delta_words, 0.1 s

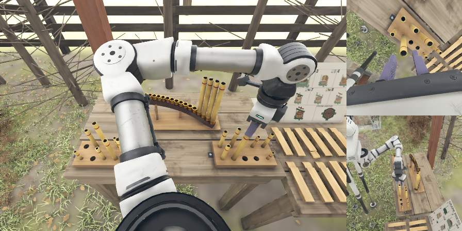R 245 403 301, 0 100 1, 62 -1 79, 37. Base. Head 0 49. Camera 630, 0 75 66, 100 0 0

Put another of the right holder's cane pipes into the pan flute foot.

R down 34 tipaway 0
